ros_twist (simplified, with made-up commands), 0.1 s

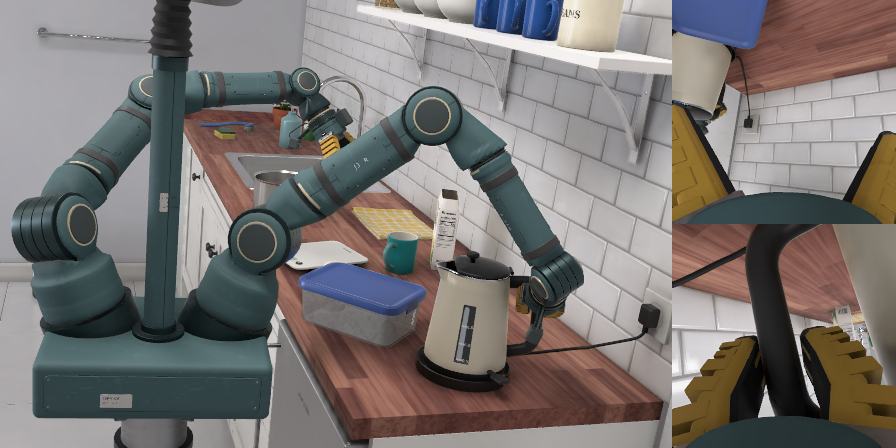R 23 -699 1060, 77 -24 -59, 32 95 3, 25. L 407 -389 1229, -32 -57 -76, 86 -51 3, 87. Camera -1371 -18 1624, 94 -19 -28, -17 -98 10

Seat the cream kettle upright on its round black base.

right_twist: {linear: {x: 0.000, y: 0.000, z: 0.000}, angular: {x: 0.00, y: 0.00, z: 0.00}}
right_gripper: {position: 0.049}
left_twist: {linear: {x: 0.000, y: 0.000, z: 0.000}, angular: {x: 0.00, y: 0.00, z: 0.00}}
left_gripper: {position: 0.087}
